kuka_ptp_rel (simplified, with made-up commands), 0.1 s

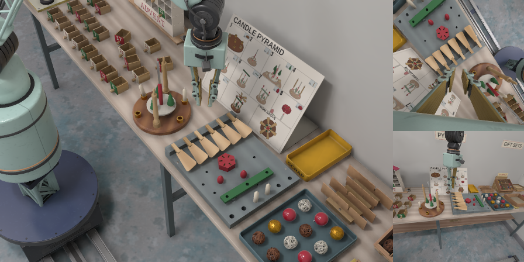R joints 68 29 106 1 46 -94, 298 -659 152, 1 2 -100, -43 90 1, 23. Torso joints 19. Base. Camera -647 -1267 1281, 54 37 -75, 56 -83 -1

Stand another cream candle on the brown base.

PTP_REL {A1 1.57, A2 1.25, A3 -2.75, A4 0.02, A5 1.51, A6 -1.60}
